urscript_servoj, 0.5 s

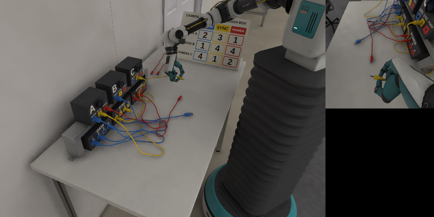R joints -14 64 96 90 -69 -6, 296 -428 59, -47 35 -81, 88 28 -39, 2, tips 18 35 106, 19 58 108, 6 45 62, -10 43 56, -22 42 51. Torso joints 452. Base. Camera 895 498 722, -37 -69 -62, -88 47 1
servoj([-0.2444, 1.1156, 1.6668, 1.5766, -1.2032, -0.1039])
rq_move(250)
set_thumb([0.018, 0.035, 0.106])
set_index([0.019, 0.058, 0.108])
set_middle([0.006, 0.045, 0.062])
set_ring([-0.010, 0.043, 0.056])
set_little([-0.022, 0.042, 0.051])
set_torso([0.452])
set_base([0.000, 0.000, 0.0000])

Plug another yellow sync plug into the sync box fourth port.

servoj([-0.2211, 1.0652, 1.7936, 1.2913, -1.3792, 0.3956])
rq_move(255)
set_thumb([0.019, 0.039, 0.104])
set_index([0.020, 0.053, 0.106])
set_middle([0.006, 0.046, 0.062])
set_ring([-0.011, 0.043, 0.056])
set_little([-0.021, 0.042, 0.051])
set_base([0.000, 0.000, 0.0001])
